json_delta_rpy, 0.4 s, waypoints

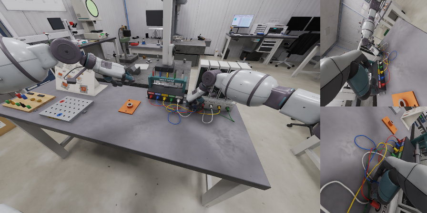R 845 -69 25, 19 -31 -93, 0 95 -32, 0, tips 23 46 132, 27 72 136, 9 56 79. L 659 337 251, 52 -1 -86, -25 95 -16, 9, tips 25 -37 133, 26 -79 135, 9 -54 93. Base. Camera 218 23 534, 73 20 -65, 26 -96 0

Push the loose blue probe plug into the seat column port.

{"right": {"position": {"x": 2.0, "y": -0.5, "z": 0.4}, "rotation": {"roll": -0.2, "pitch": -0.3, "yaw": 0.0}, "thumb": {"thumb_x": 5.2, "thumb_y": 24.2, "thumb_z": -14.4}, "index": {"index_x": 5.8, "index_y": -24.8, "index_z": -16.9}, "middle": {"middle_x": 0.0, "middle_y": -0.7, "middle_z": 0.6}}, "left": {"position": {"x": -0.8, "y": -0.8, "z": 0.2}, "thumb": {"thumb_x": -0.1, "thumb_y": 0.7, "thumb_z": 0.0}, "index": {"index_x": -0.2, "index_y": -0.3, "index_z": 0.0}, "middle": {"middle_x": 0.0, "middle_y": -0.3, "middle_z": -0.7}}, "base": {"forward": -0.1, "left": 0.0, "turn_left": 0.0}}
